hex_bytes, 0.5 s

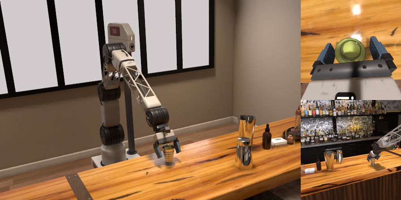R 58 659 1392, 25 82 -51, -89 0 -45, 94. Camera 719, -1 27 96, 100 5 0

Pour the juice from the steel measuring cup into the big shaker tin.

8068008168008008006CF
